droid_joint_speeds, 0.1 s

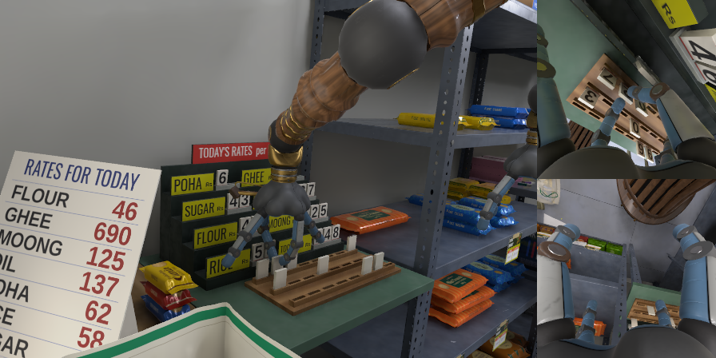R joints 26 45 -104 113 43 -97 1, 400 79 181, 0 0 -100, 0 100 0, 195, tips 0 -110 179, 109 0 179, 0 109 179, -109 0 179. L joints 89 55 -106 80 57 -71 -148, 511 624 63, 0 -1 -100, 87 50 -1, 14, tips 0 17 179, 146 0 158, 0 -17 179, -143 0 160. Torso joints 592. Base. Camera -397 847 436, 96 -20 -20, -19 -98 7

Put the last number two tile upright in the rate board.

[0.00, 0.00, 0.00, 0.00, 0.00, 0.00, 0.00, 0.00, 0.000, 0.000, 0.000, 0.000, 0.000, 0.000, 0.000, 0.000, 0.000, 0.000, 0.000, 0.000, 0.00, 0.00, 0.00, 0.00, 0.00, 0.00, 0.00, 0.97, 0.000, -0.010, -0.002, 0.000, 0.000, 0.000, 0.000, 0.013, 0.000, 0.000, 0.000, 0.000, 0.000, 0.000, 0.000, 0.00]
